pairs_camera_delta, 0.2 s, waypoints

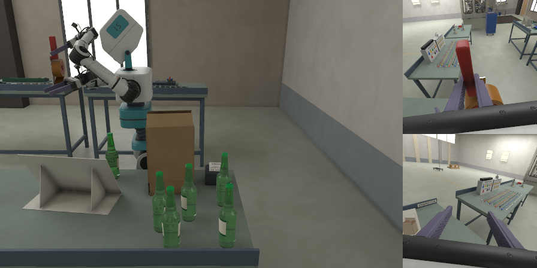R -854 -238 1760, -73 44 -52, -66 -26 71, 88. L -882 -483 1871, -90 44 4, -15 -38 91, 22. Base. Camera 1592, 1 -94 -34

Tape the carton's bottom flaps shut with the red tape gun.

R: position x=+0 y=+0 z=+0 | L: position x=+0 y=-1 z=+0 rotation rx=+0.4 ry=-0.2 rz=+0.6 grip=-22 | base forward=+0 left=+0 turn_left=+0.0
